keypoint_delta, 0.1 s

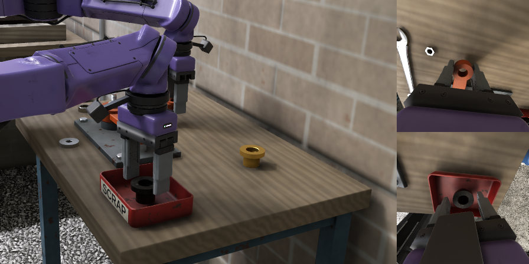R -68 405 839, 0 100 0, 72 0 -70, 66. L -36 406 1242, -1 100 1, 49 1 -87, 42. Base. Camera 450, 2 35 93, 100 -5 0

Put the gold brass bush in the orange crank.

R522479520500501500500501501 L499498500496500508506501490 B500500500
